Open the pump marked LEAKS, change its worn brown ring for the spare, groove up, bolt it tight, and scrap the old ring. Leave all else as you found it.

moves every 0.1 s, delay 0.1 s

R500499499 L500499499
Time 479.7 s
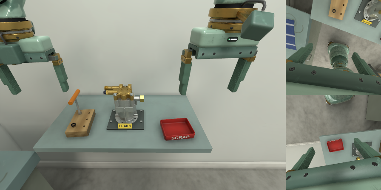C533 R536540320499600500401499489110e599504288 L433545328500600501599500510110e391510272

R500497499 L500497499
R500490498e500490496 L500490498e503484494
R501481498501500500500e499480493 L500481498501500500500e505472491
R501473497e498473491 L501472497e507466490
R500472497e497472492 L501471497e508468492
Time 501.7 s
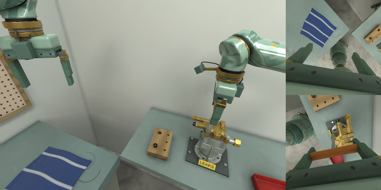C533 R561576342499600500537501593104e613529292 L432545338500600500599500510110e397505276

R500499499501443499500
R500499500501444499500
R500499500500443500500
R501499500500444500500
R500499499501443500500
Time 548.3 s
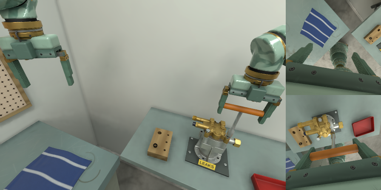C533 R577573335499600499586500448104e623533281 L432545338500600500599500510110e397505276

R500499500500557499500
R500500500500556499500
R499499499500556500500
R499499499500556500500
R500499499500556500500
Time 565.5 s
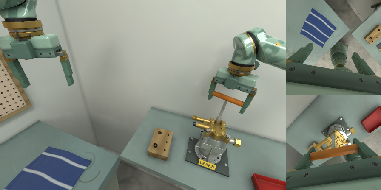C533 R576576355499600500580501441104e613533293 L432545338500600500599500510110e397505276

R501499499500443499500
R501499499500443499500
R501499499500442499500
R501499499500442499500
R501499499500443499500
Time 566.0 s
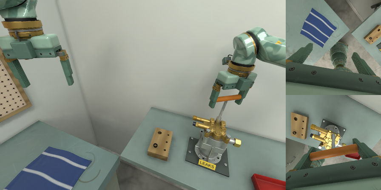C533 R576576355499600500595501530104e613530292 L432545338500600500599500510110e397505276

R501499499500443499500
R500499499500442499500
R500499499500443499500
R500499499500443500500
R501499499499442500500
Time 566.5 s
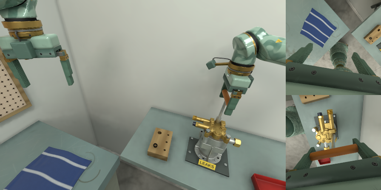C533 R576576355499600500512500599104e612527291 L432545338500600500599500510110e397505276

R500499499500442500500
R500499499500443499500
R500498499500446499500
R500495499499466500500
R501492499499490500500
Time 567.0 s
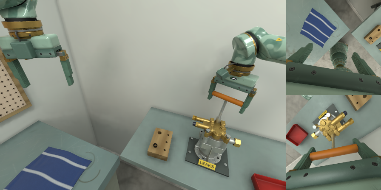C533 R576576355499600500423499564104e612524291 L432545338500600500599500510110e397505276

R501493499500520500500
R500496499500543499500
R499499499500555499500
R500499500500557500500
R500499500501556500500
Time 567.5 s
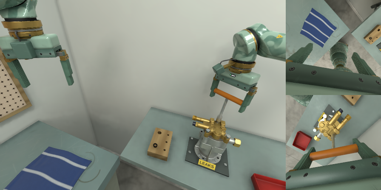C533 R576574355500600499460500592104e611524292 L432545338500600500599500510110e397505276

R500499499500556500500
R500499499500556500500
R500499499500556500500
R501499499500557499500
R500499499500557500500
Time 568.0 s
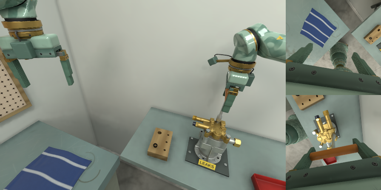C533 R576574355499600500557501582104e612527292 L432545338500600500599500510110e397505276

R500499499500556500500
R500499499500556500500
R500499499500556499500
R499499499500557499500
R499499499500557500500
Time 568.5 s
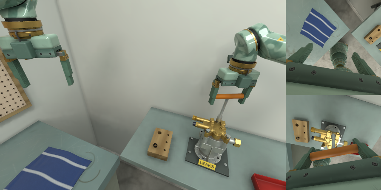C533 R577574355499600500600501494104e612530292 L432545338500600500599500510110e397505276

R500499499500557500500
R500499499500557500500
R500499500500556500500
R499499500500556500500
R499499499500556500500
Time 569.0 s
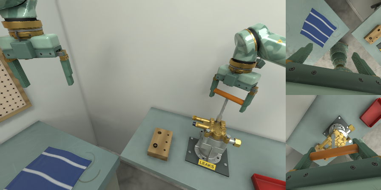C533 R576574355499600500537500407104e612534293 L432545338500600500599500510110e397505276

R499499499500556500500
R500499499500557500500
R500499500499557500500
R500499500499556500500
R500499500500556500500
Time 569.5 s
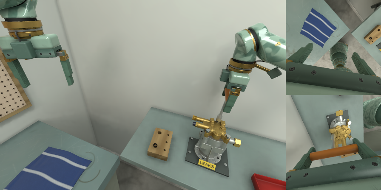C533 R576574355499600500440499420104e612538295 L432545338500600500599500510110e397505276

R500499499500553500500
R500501499500534500500
R500503500500514500500
R499504500
R499504499
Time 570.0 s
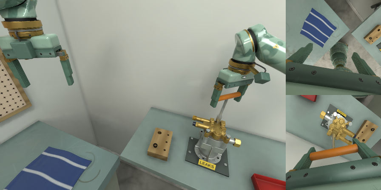C533 R576575355499600500405499469104e612541295 L432545338500600500599500510110e397505276

hold
hold
R501499500500500500500
hold
R500499499500496500500
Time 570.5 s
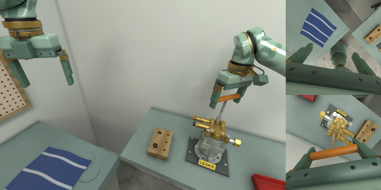C533 R576576355499600500405499469104e612542295 L432545338500600500599500510110e397505276

R500499499501477499500
R500499499501456500500
R500499499500445500500
R500499499500442499500
R500499499500443499500
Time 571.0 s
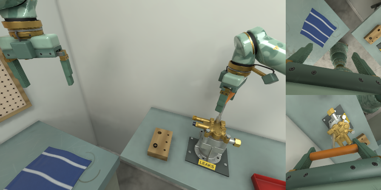C533 R576576355498600500433499425104e612539294 L432545338500600500599500510110e397505276

R501499499500443500500
R501499499500443500500
R501499499500442500500
R500499499500442499500
R500499499500443499500
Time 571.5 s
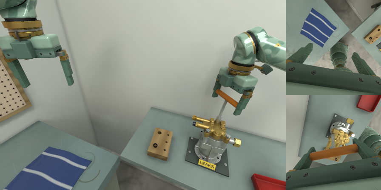C533 R576576355498600500531500405104e613535293 L432545338500600500599500510110e397505276

R501499499500442499500
R501499500500442500500
R501499500500442500500
R501499500500442499500
R500499499500443499500
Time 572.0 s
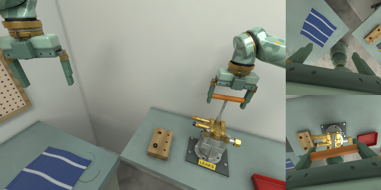C533 R576576355499600499599501489104e612531293 L432545338500600500599500510110e397505276

R500499499500442500500
R501499499500442500500
R501499499500442500500
R500499499500443500500
R500499499500442500500
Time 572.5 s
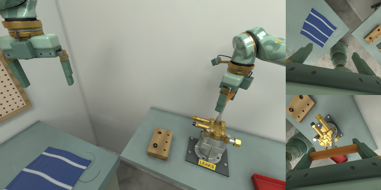C533 R576576355499600500559501580104e612528292 L432545338500600500599500510110e397505276

R500499499500443500500
R500499499500442500500
R500499499500443500500
R500499499500442500500
R500499499499442500500
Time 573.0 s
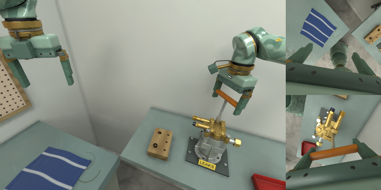C533 R576576355499600500470500596104e612526292 L432545338500600500599500510110e397505276

R500498499499446500500
R500495499499466500500
R500492499500490500500
R500493499500520500500
R500496499500543499500
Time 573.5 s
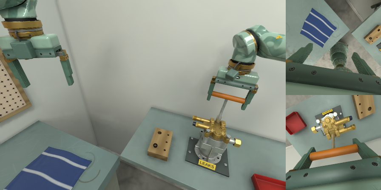C533 R576574355499600500417499556104e611523291 L432545338500600500599500510110e397505276

R500499499500554499500
R500499500500556500500
R500499500501556500500
R500499499500557500500
R500499499500556500500
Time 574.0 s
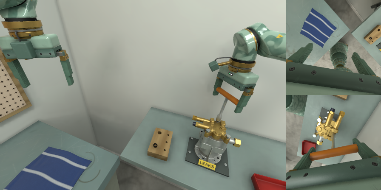C533 R576573355499600500500500600104e612526292 L432545338500600500599500510110e397505276

R501499499500556500500
R500499499500556499500
R500499499500556499500
R500499499500557500500
R500499499500557500500
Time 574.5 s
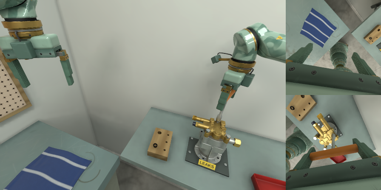C533 R576573355499600499585501552104e612528292 L432545338500600500599500510110e397505276

R500499499500556499500
R500499499500556499500
R499499500500556500500
R500499499500556500500
R500499499500556500500
